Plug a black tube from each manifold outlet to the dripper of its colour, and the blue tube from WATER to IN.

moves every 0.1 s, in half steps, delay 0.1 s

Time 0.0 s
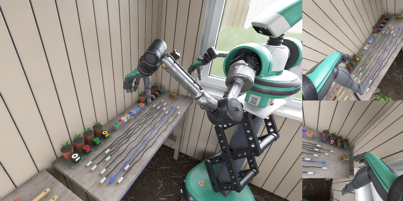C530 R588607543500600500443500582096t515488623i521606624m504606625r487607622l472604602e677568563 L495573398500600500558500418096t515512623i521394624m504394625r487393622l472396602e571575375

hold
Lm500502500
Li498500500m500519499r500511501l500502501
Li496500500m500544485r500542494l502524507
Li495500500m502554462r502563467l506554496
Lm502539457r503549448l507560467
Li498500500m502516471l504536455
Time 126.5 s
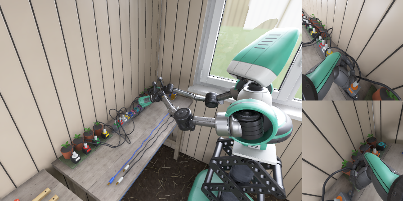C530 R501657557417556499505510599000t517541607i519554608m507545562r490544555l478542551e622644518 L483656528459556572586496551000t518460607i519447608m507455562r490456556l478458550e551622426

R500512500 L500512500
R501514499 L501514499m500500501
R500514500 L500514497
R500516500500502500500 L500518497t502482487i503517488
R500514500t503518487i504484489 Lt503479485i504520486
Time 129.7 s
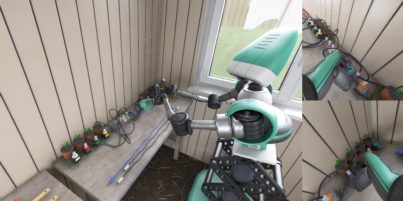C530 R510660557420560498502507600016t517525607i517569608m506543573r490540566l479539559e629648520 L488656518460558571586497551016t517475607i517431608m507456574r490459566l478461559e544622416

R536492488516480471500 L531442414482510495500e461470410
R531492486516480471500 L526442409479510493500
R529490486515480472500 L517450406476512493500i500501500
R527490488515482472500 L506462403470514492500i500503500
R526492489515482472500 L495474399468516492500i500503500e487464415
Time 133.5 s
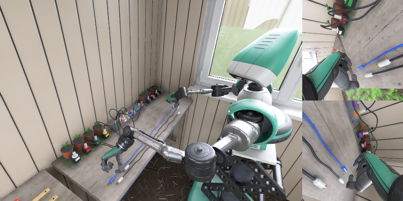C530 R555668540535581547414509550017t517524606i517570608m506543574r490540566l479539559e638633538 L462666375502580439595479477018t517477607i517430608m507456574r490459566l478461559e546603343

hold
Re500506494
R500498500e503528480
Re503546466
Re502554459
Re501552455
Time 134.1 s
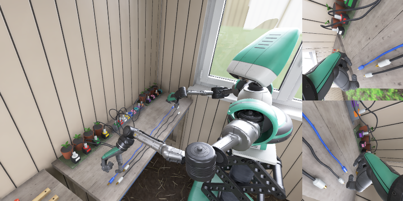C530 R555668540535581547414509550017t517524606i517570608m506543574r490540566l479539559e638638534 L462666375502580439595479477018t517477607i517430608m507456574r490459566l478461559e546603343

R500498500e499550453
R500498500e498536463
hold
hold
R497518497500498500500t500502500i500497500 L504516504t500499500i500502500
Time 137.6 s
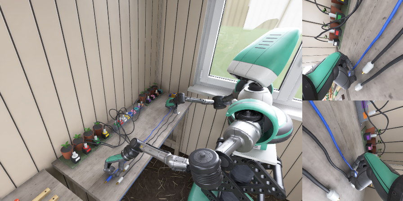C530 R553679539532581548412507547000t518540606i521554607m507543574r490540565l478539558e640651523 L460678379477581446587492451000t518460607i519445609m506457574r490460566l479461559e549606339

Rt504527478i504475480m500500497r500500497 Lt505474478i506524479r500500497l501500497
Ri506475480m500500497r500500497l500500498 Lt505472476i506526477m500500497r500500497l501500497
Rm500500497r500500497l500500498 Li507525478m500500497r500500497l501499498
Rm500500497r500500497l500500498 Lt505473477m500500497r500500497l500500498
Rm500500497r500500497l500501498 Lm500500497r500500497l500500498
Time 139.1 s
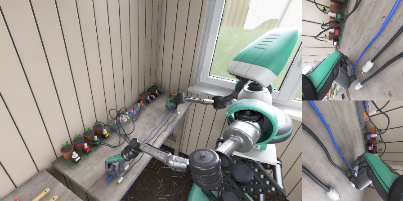C530 R553679539533581548412509546000t517541606i519554607m507545563r490543556l478542551e640651523 L460678379478581445587491451000t518458606i519446607m506455563r490458556l478458551e550605338

R501454501t504522482i505478484m500501499r500501499l500500499 L501454499t503479484i505520485m500499498r499499498l500499499
R501458501t503519486i504481488m500501498r500501498l500501498 L499458499t503483488i504517489l500499498
R500466500t502515490i503485491 L499466499t502487491i503514492l500500499
R500480500t502514491i503486492l501500500 L500480500t502486491m500500501r500500501
Rm500500501r500500501 Li503514491l501501501
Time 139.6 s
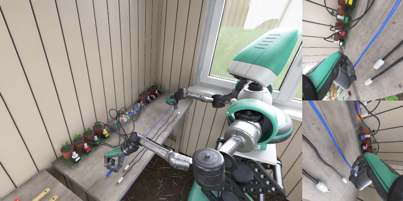C530 R553669539534581548412509547000t517541607i519554608m507546561r490544554l478543549e637649524 L460667379477581445587491451000t518459607i519446608m506454561r489456554l478458549e551603336

Lm500501501
Rl500499501
hold
hold
R507496507498506507500 L510484510507496502500m500500501
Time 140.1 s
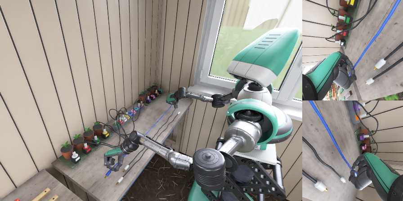C530 R553669539534581548412509547000t517540607i519554608m507546562r490543555l478542550e637649524 L460667379478581445587491451000t518459607i519446608m506455562r490456555l478458550e551603336

R512490513497512514500 L521466524514492503500
R517484520494518523500 L532444539523486506500
R519482523492522527500 L540432547527482508500
R519482526492526530500 L543428553530480508500t502484489i503515490
R519480526492526530500 L540432556530480505500t503481487i504518488
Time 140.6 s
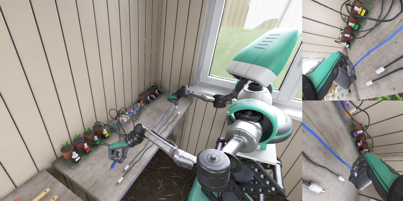C530 R556666543526588540419497558000t517540607i519554608m507546562r490543555l478542550e643651525 L467656387479588457592503460000t518459607i519446608m506455563r490456555l478458550e554600333

R519480526492524530500 L537440559530480505500t503479484i504520485
R521482524491524528500e530506505 L531446561530480505500t504476481i505522482
R521482524491526528500 L527456566530480508500e486492514
R521480524492526530500 L523464567530480508500t503480485i504519486m500499498r500500499l500499500
R519482526494524528500 L519470571530480508500t502484489i503515490
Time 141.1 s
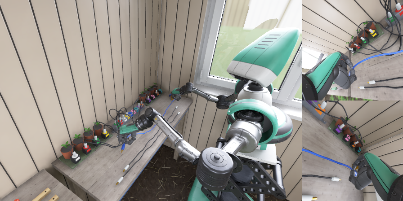C530 R560662548512594531434484574000t517540607i519554608m507546562r490543555l478542550e649652525 L475643402479595476596515477000t518459607i519447608m506455563r490456555l478458550e553599334

R519482526494524528500 L516478574531480506500t502486490i503514491m500500499
R521482524492526530500 L513484577530480505500m500501501
R521482524492526530500 L510488577528480506500l501501501
R521480524492524530500 L507490577530480508500r500500501
R519480526491524528500 L507494579530480508500
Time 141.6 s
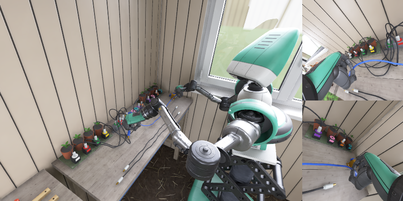C530 R565657555490597524460474588000t517540607i519554608m507546562r490543555l478542550e656656523 L479637424476597499597524502000t518459607i519447608m506455562r490457555l478458550e544600345

R521480524491526528500 L506496581530480508500
R519482526492526530500 L506496581530480508500e471510559
R521482524492524530500 L506496581530480508500e473508559
R521482524494524528500 L506494581531480509500
R521482524494526528500 L507494579531480509500
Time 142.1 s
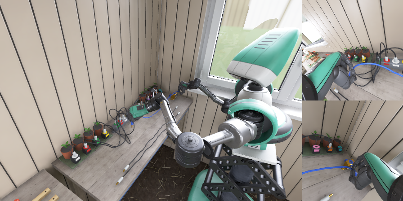C530 R569652560472594521485474595000t517540607i519554608m507546562r490543555l478542550e659658519 L480636443469593517593527524000t518459607i519447608m506455562r490457556l478458551e538603356

R518482524492526530500 L506494581530480508500
R518482524492524530500 L506496581531480506500
R518484524492524530500 L506496581530480508500
R518484524492526530500e502508484 L507496579530480508500e492514578
R518486524492526530500 L506498581530480508500e496512579
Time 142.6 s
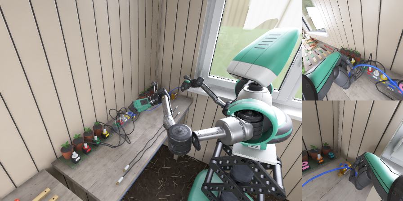C530 R573647567452584524515481597000t517540607i519554608m507546562r490543555l478542550e660662513 L481635466457583536584523549000t518459607i519447608m506455562r490457556l478458551e534608378

R517490526492524530500 L504506579531480509500e501516579
R514494526492524530500 L503518578530480508500
R508500526492526530500 L497534572530480508500
R505510528491526528500 L493552565527482508500t502484489i503515490
R494528531492524527500 L489566552523484506500t503481486i504518487
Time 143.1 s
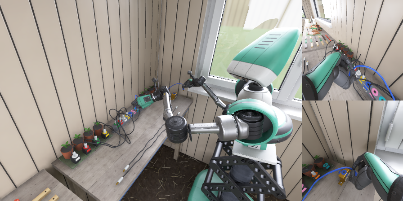C530 R576645574438572531540495592000t517540607i519554608m507546562r490543555l478542550e658664508 L481639486445569547573512567000t518459607i519447608m506455562r490457556l478458551e536615398

R487542532492522527500 L488570542520488506500t503478484i504520485
R483550528495520524500t503516489i504485490 L490564532515490505500t504476481i505522482e519526540
R483544522495516518500 L491550522511494503500t505474478i506524479e516516531
R488528511498508510500t502515490i503486491 L494526511507496502500t505472476i506526477e508508517
Lt505473477i506525478
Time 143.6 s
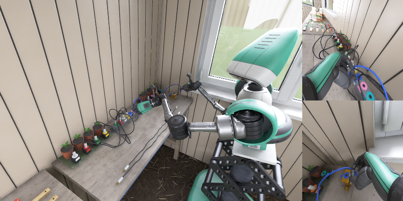C530 R572655582431561539554509584000t517540607i519554608m507546562r490543555l478542550e655666502 L478654496438560551566505575000t518459607i519447608m506455562r490457556l478458551e541621408

R501502499 Lt504477481i505522482m500499499r500500499l500499499
Lt503480485i504519486m500499498r500499498l500499498
Lt502484489i503516490
Lt502485490i503514491m500501500
R500498500 Lr500500501l500500501
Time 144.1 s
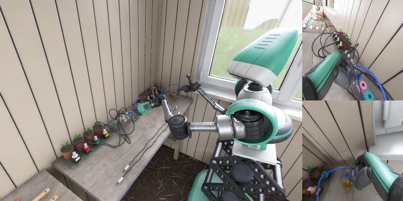C530 R572656582430560539554509584000t517540607i519554608m507546562r490543555l478542550e655666502 L478654496437559551566505575000t518459607i519447608m506454560r490456554l478457549e541621408

Lm500500502
hold
R501498501 Lm500500501r500501500l501501501
hold
hold
hold
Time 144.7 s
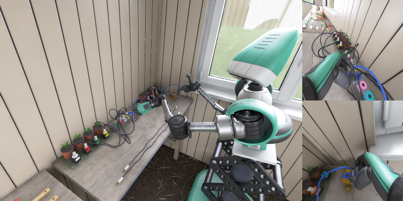C530 R572656582430560539554509584000t517540607i519554608m507546562r490543555l478542550e655666502 L478654496437559551566505575000t518459607i519447608m506455562r490457555l478458551e541621408

R489500505 L484500515
R476500512500502503500e484492512 L467500529
R466500516e483488525 L458500537500500503500
R464500521501500504500e481486527 L461500535t503482487i504517488
R467500518 L476502521500500503500t503480485i504519486
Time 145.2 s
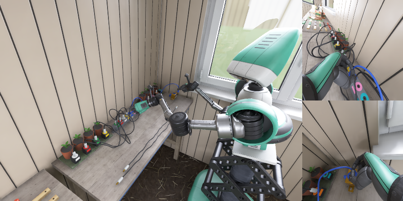C530 R567656585430559540555509583000t517540607i519554608m507546562r490543555l478542550e651664506 L471654501437559551566505575000t518459607i519447608m506455562r490457555l478458551e544619417

R471500516501500501500 Lt504477482i505521483
R481504510 L497504500
R491510506 L496510499t503481486i504518487m500500499r499499499l500499499
R499512504 L496514499t502485490i503514491
R500512503 L497512500
